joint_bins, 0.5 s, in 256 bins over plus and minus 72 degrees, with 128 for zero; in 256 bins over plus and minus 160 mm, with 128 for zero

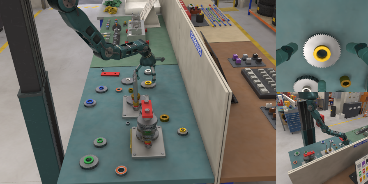R joints -33 27 59 14 -48 158, 496 296 59, 0 0 -100, -65 -76 0, 103, tips 0 -60 152, 52 30 153, -52 30 152. Torso joints 798. Base. Camera 201 -1336 914, 12 86 -50, 99 -16 -4

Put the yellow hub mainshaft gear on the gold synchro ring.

128 131 111 132 142 123 178 128 128 128 128 128 128 128 128 128 128 128 128 128
